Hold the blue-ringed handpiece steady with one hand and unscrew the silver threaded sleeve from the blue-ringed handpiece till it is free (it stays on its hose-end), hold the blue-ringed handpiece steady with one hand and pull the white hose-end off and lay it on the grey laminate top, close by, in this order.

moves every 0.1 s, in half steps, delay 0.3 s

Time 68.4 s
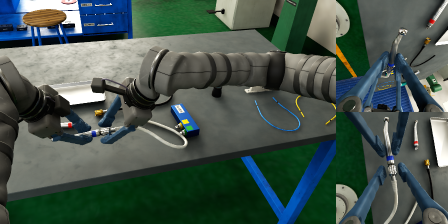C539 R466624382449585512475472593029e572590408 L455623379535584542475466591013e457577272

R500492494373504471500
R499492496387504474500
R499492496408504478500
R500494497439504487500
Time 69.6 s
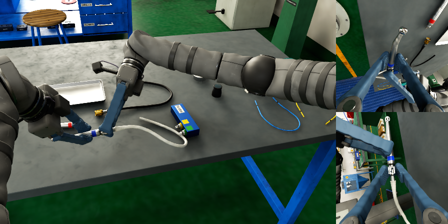C539 R466622380471548417488584553016e562590401 L455623379535584542475466591013e457577272

R499500501524498504500
R499502501551498512500
R500502503582498520500e555494539
R500502506603496528500e559492540
R500502506616496532500
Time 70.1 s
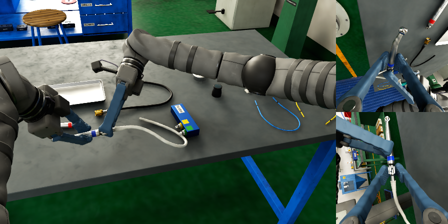C539 R466622380471553421487580559016e562590402 L454623378536584542475466591013e457577272

R499500507621494535500
R499498507624492535500
R497496506623492533500
R497494506623492533500e483514486
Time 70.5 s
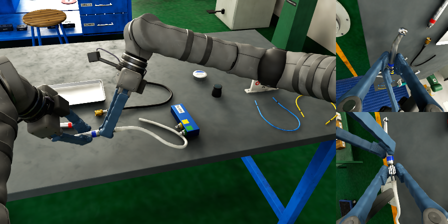C539 R466623381462584462478532592016e571588408 L455623378536584541475466591013e458577273

R496492504623492533500
R496490504624492535500
R497488503624494535500
R499488501626494534500e469550455
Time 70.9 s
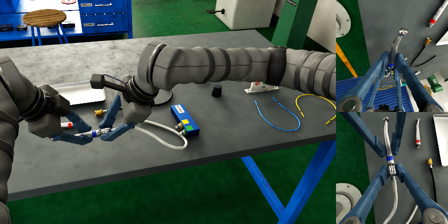C539 R466624382446582522475460588016e572587409 L455623378536584541475466591013e458577273

R499488499624494532500e468542456
R499488496610496529500e471530462
R500490494590496523500
R500492494559496515500
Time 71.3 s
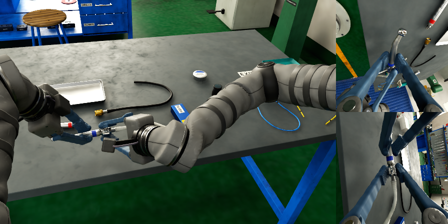C539 R465623383433537564487409539016e567595402 L455623379535584541475466591013e458576273

R500494494530498507513
hold
hold
hold
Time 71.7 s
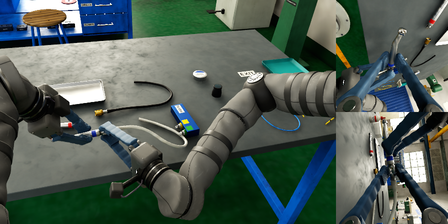C539 R465622383430495571499400492016e563600397 L455623378535584541475466591013e457577272

hold
hold
R499502501496500499500
R499502501476500493500
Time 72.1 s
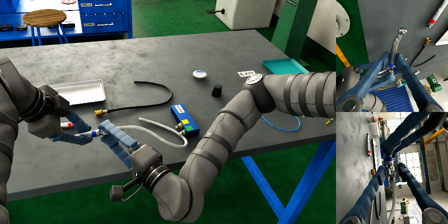C539 R465621382430493571500401489029e563600396 L455623378535584541475466591013e457577272

R500504503451502487500
R500504503420504478500e521480527
R500506500397504472500e524468536
R501504496383504469500e527456541
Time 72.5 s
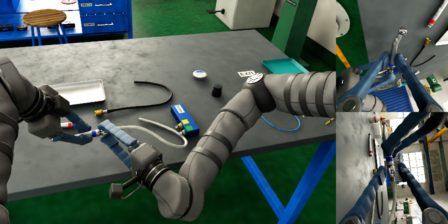C539 R465621382429499571498400496029e563600397 L455623379535584542475466591013e457577272

R501504493376504468500e531450545
R503502492374502466500
R503500489373502468500
R503496489372504466500
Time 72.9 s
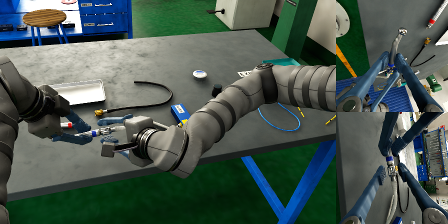C539 R465623383435547560484415550029e566596402 L455623378535584542475466591013e457577272

R503494489370504468500
R501492490370504468500
R500492492372504469500
R499494493372506469500
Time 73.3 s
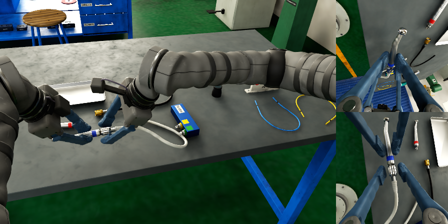C539 R466624382450586512475472593029e572588408 L455623379535584542475466591013e457577272

R499494493374506469500
R500492494387506474500
R499490496407504479500e438520451
R500494497439502487500
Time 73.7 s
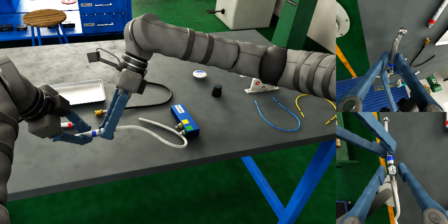C539 R466623380465580451479544587029e571587408 L455623379535584542475466591013e457577272

R500498497468502493471
hold
hold
R500500500500500500500
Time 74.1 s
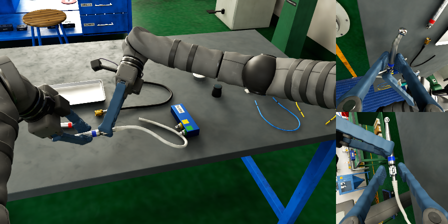C539 R466622380472551419488582556029e562590402 L455623379535584541475466591013e457577273

hold
hold
hold
hold
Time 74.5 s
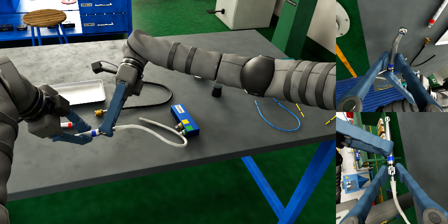C539 R466622380472549417489584553017e561590401 L455623379535584542475466591013e457577272

R500500500524498507500
R500502503549498513500
R501504504580498522500
R500502506602496529500
R500502506617496533500
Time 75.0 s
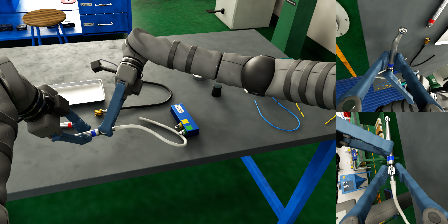C539 R466622380471554421487580559016e562590401 L455623378536584542475466591013e457577272

R500500506621494535500e537490523
R499498507623494533500e518498510
R499496507623492533500
R496494507624494535500
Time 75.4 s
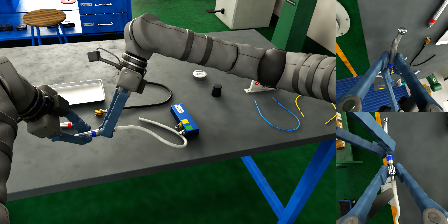C539 R466623381462584462478532592016e571588408 L455623378536584541475466591013e458577273

R497492506624494535500
R496490504624494535500
R497488503623494533500
R499488501624494532500
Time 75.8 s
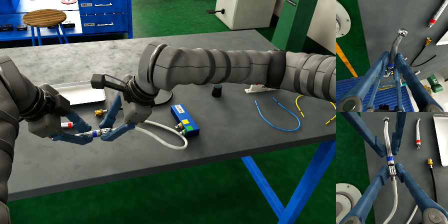C539 R466624382446581522476460588016e572589408 L455623378536584541476466591013e458577273

R499488499624494532500e471540459
R500488497610496529500e473528464
R500488494592496525500e476518473
R500490494559496515500
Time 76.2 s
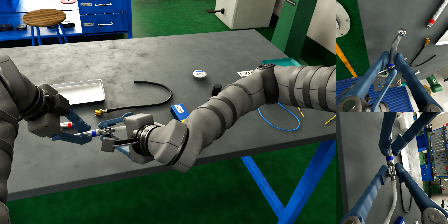C539 R465623383433538564487409540016e568596402 L455623379535584541475466591013e458576273

R500494494530498507513
hold
hold
hold
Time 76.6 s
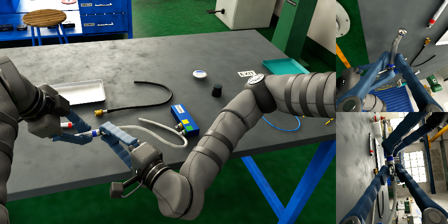C539 R465622383430495571499400492016e564600397 L455623378535584541475466591013e457577272

hold
R501502501500500500500
R500500500496500499500
R501502501476500493500
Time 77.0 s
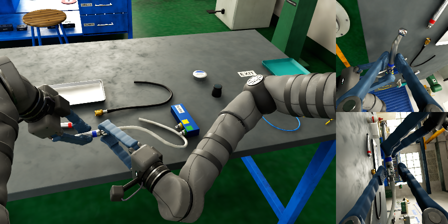C539 R465621382429493570500401490029e563601396 L455623378535584541475466591013e457577272

R500502503451502487500
R500504503420502478500e520482526
R500506500397504472500e524472533
R500504497383504469500e525460540
R503504492376502468500e528452543
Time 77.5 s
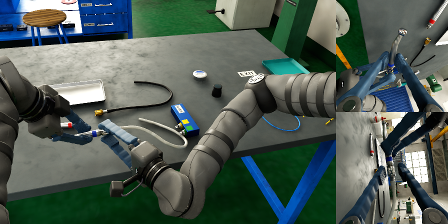C539 R465621382430503571497400501029e565600397 L455623379535584542475466591013e457577272

R503502492374502466500
R503500489373502468500
R503498489372504466500
R503494489370504468500
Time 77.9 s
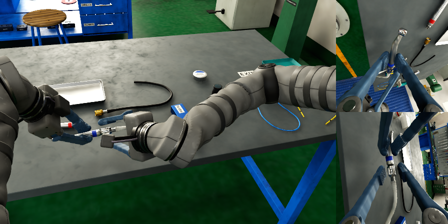C539 R465623383436554555483420558029e568595403 L455623378535584542475466591013e457577272

R503494492370504468500
R501492493372504469500
R500492494372504469500
R499492493373504471500
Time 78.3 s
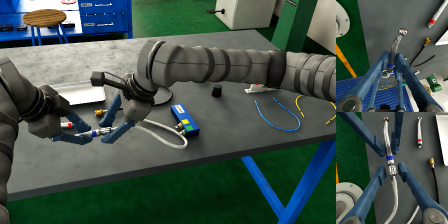C539 R466624382451587504475481595029e573588409 L455623378535584542475466591013e457577272

R500492494387504474500
R500492494407504479500
R500494497439504487500
R500496497468502493471
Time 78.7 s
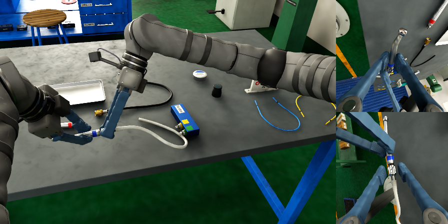C539 R466623381467576444480553583029e570588407 L455623379535584542475466591013e457577272

hold
R500500500
hold
hold
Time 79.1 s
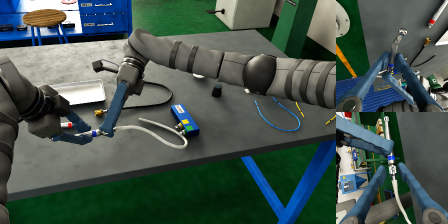C539 R466622380471549418488583554029e562590402 L455623379535584541475466591013e457577273

hold
hold
hold
R500500500525500506500
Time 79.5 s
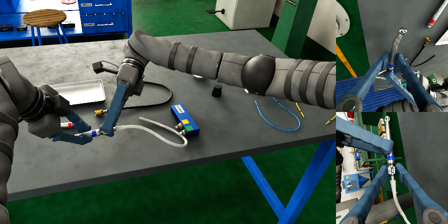C539 R466622380472548417489584553016e562590401 L455623379535584542475466591013e457577272

R500502500552498513500
R500502503583498522500e558496539
R500502503604496529500
R500502506616496532500
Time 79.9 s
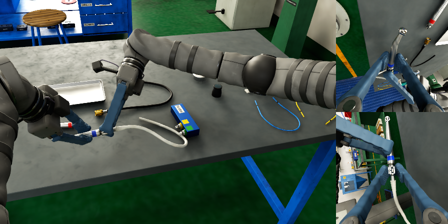C539 R466622380471553421487580558016e562590402 L454623378536584542475466591013e457577272

R500502506623494533500
R499500507623492533500
R497496506623492533500e497502497
R497494506623492533500
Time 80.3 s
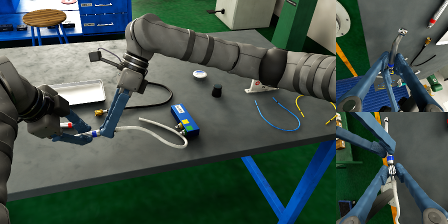C539 R466623381462584462478531592016e572588408 L455623378536584541475466591013e458577273

R497492506624494535500
R496490504624494535500
R497488503624494535500
R497486500626496536500
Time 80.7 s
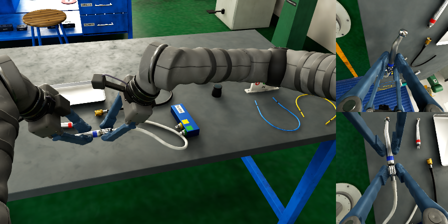C539 R466624382446581522475460588016e572588409 L455623378536584541476466591013e458577273

R499486499624496535500e469544455
R499486496611496531500e471532462
R500488494593494526500e475518472
R500490494561496516500
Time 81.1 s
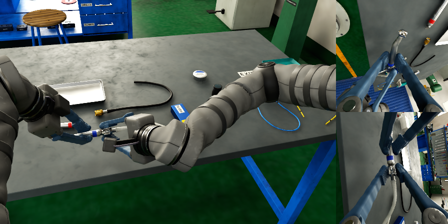C539 R466623383433538564486409540016e568595403 L455623379535584541475466591013e458577273

R501494496
R503496497
R506498500
R507500501
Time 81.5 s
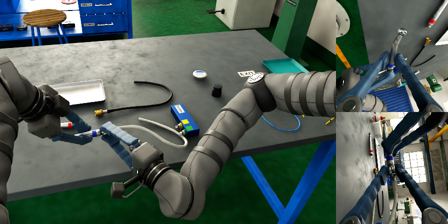C539 R466622382430495571499400492016e564600397 L455623378536584541475466591013e457577273

R508500503
R507500501
hold
hold
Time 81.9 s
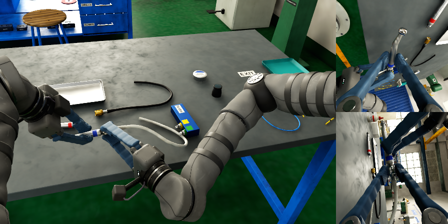C539 R466621382429493570499401489016e564600397 L455623379536584542475466591013e457577272

hold
hold
R500500500500500500512
hold
